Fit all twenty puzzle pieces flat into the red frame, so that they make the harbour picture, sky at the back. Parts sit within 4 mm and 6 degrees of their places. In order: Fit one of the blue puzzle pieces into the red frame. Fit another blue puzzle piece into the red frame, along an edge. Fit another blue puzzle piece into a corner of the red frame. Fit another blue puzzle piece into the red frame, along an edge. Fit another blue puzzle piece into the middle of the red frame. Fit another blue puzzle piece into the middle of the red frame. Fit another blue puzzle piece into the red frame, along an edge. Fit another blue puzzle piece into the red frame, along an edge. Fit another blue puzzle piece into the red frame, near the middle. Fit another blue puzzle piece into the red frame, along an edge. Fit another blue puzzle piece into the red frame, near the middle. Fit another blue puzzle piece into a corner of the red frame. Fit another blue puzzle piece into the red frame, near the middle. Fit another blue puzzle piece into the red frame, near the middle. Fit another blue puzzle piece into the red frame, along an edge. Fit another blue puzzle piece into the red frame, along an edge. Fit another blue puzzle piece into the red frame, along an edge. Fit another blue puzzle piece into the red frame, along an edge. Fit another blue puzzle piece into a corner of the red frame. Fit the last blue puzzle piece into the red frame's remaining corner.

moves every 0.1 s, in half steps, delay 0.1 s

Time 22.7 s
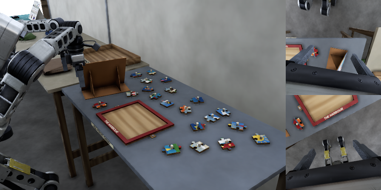C526 R430607511500600500533500406110e409565443 L392616584500600500466500594110e322570602

hold
R500496500 L500496500
R500486500e500486500 L500486500e500486500
R500472500e500468500 L500470500e500470500
R500458500e500458500 L500458500e500458500
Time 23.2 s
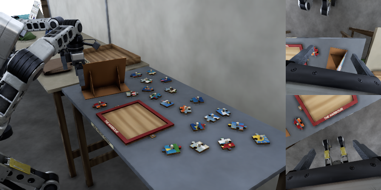C526 R430605511500600500533500406110e409564443 L392614584500600500466500594110e322569601

R500450500e500456502 L500450500e500456498
R500448500e498456502 L500448500e500456498
R500454500e500458502 L500454500e500458498
R500460500e500460500 L500460500e500458500
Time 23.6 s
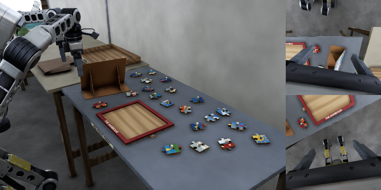C526 R430594511500600500533500406110e408555443 L392603584500600500466500594110e322560601

R500462500e500460500 L500462500e500460500
R500462500e500460500 L500462500e500460500
R500460500e500460500 L500460500e500460500
R500460500e500460500 L500460500e500460500
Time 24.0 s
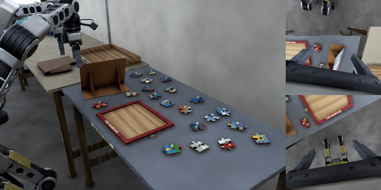C526 R430585511500600500533500406110e408546443 L392594584500600500466500594110e322551601

R500462500e500460500 L500462500e500460500
R500462500e500460500 L500462500e500460502
R500468500e502460498 L500468500e500462504
R500482500e502472496 L500482500e500472504
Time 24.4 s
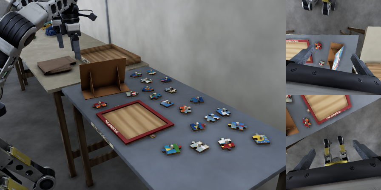C526 R430577511500600500533500406110e408537443 L392586584500600500466500594110e322542601

hold
hold
hold
hold
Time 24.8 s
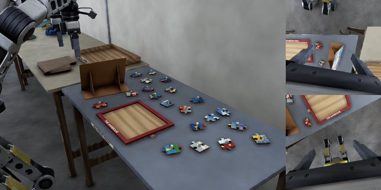C526 R430576511500600500533500406110e409533443 L392585584500600500466500594110e322539602

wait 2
L498498502
L493498508
L487500513500500498500
L483500519500498498500e476506502
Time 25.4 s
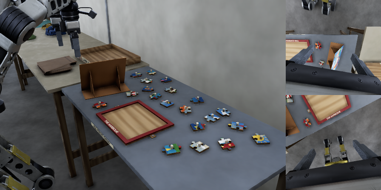C526 R430575511500600500533500406110e409533443 L391584585500600500466500594110e321539602

L478498522500498498500e470504502
L474498524498500498500e466508504
L468502528498500498500e461516507
L464504531498500496500e457522509
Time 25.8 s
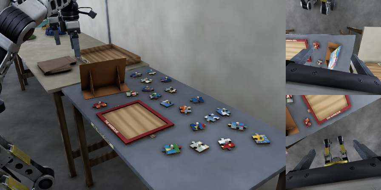C526 R430575511500600500533500406110e409533443 L386584590502600500465501594110e315541603

L462506531496502496500e453524509
L460512529496502496500e453528511
L458516527494504496500e453534511
L458520523492506495500e455542513
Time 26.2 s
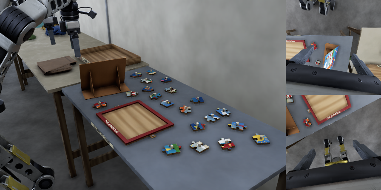C526 R430575511500600500533500406110e409533443 L377586597506600497467505594110e305546605

L461526519492510495500e459548513
L467530514490512495500e463552515
L473534508488512493500e469558518
L480538505486510493500e476564520
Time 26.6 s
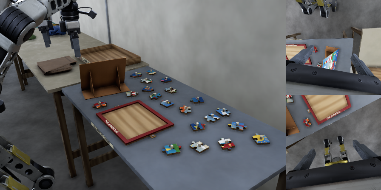C526 R430575511500600500533500406110e409534443 L369592601510599489474514596110e296557609

L492540499484508493500e488570523
R500500500 L506542496480506493500e502574526
L519542491478502492500e516578527
L533540488478500494500e530580530
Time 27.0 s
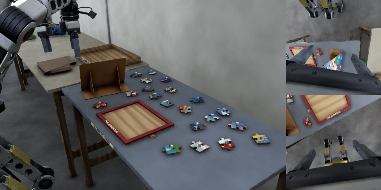C526 R430575511500600500533500406110e409533443 L369601601515596475481528594110e293573614

L547538481478498496500e548574530
L558534472478496500500e562568527
Re500500500 L565530465482498503500e574558523
L569524457486500505500e585538520
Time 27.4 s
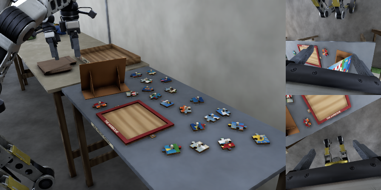C526 R430575511500600500533500406110e409533443 L381610595516589458479544587110e307592621

L576516447491504507500e599530515
L572512443497506510500e598514509
L564508443503506508500e590498503
L558504444507504509500e588484496
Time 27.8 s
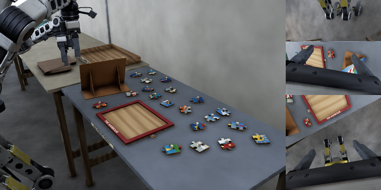C526 R430575511500600500533500406110e409534443 L396613583509589455480546587110e328595623

L554500446513504509500e585476492
Re500496500 L548498449518504507500e581468486
L542498453520504507500e574464481
L537498459522502506500e568456477
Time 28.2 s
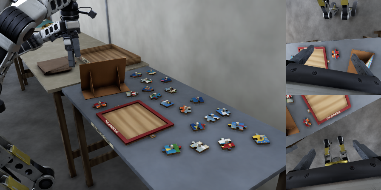C526 R430575511500600500533500406110e408533443 L406613573502594465480535591110e342590620

L533496464524500504500e556452476
L528494472524498502500e550454474
L524492478522498502500e540456475
L519494483522498502500e532458476
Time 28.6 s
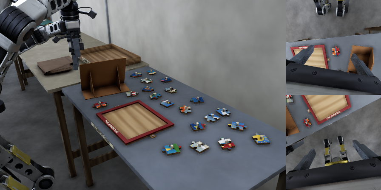C526 R430575511500600500533500406110e408533443 L412612565499598482479518596110e355581615

L517496487520498499500e526462478
L515494491516498499500e519470481
L510494495514498499500e515474483
L506496496510498499500e509480489
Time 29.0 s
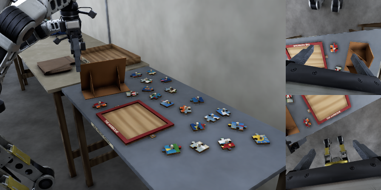C526 R430575511500600500533500406110e408533443 L416611563499600496477504597110e361572610

L504498498506498498500
hold
hold
B501500499
B508500492
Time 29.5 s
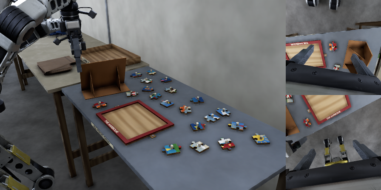C526 R430575511500600500533500406110e408533443 L417610562500600500476500597110e363570608

B520500479
L506502498 B534499464
B546498452
R504502498 B555497443
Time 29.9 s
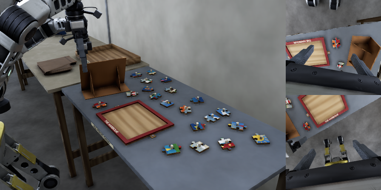C526 R441575506500600500526500403110e416533439 L432610559500600500484500599110e387570608

B559497438
B559497438
R500500498 B556497442
B549497449
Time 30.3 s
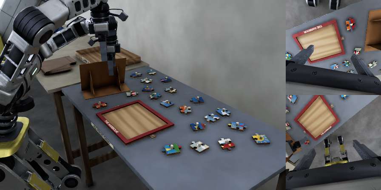C526 R464576494500600500510500400110e427533433 L463610547500600500500500600110e422570604

B538498460
B524499474
B510500489
R496498504 L496498504 B503500504
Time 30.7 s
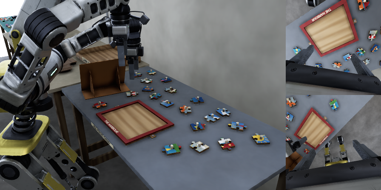C526 R480576481500600500497500400110e435533426 L486611534499600500512500599110e452570596

R496498504 B505500519
L500500502 B511500533
R504502502 B517501545
B521501555
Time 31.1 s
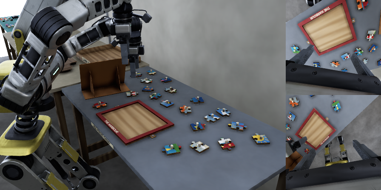C526 R482575487500600500502500400110e441533429 L486610540500600500508500600110e450570600

L500500502 B524501563
B526502569
B527502573
R500500504 L498500502 B527502575
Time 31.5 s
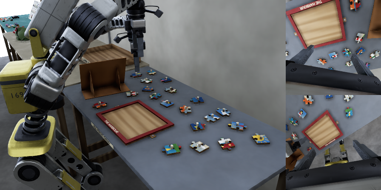C526 R493575507500600500520500402110e463533442 L487610560500600500489500599110e440570612

B527502573
B525501567
B522501560
L500500498 B518501551
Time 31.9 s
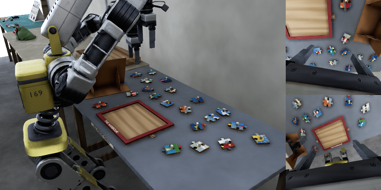C526 R501575533500600500541500409110e486533463 L483610583500600500467501595110e425570623

R500498498 B514501540
B509500527
R500500496 L502500498 B505500513
R500500496
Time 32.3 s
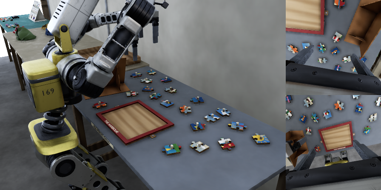C526 R502575548500600500553500415110e496533477 L478610595500600499456501590110e415570628

hold
hold
hold
hold
